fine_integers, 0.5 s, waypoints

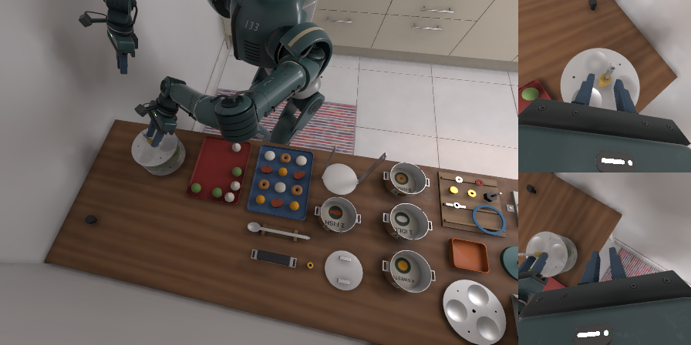R 512 -162 257, 51 0 -86, 0 -100 -1, 18. L 553 67 148, 71 0 -71, -1 -100 0, 36. Base. Camera 428 633 833, -15 -34 -93, -84 53 -6
51241,-16188,25723,-30272,95,-8208,1823,55250,6658,14787,28997,-88,12045,3625,0,0,0

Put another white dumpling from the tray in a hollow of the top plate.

51572,-14798,27368,-30293,89,-8160,4223,51262,11048,21315,29631,-123,10539,3625,-12,5,2
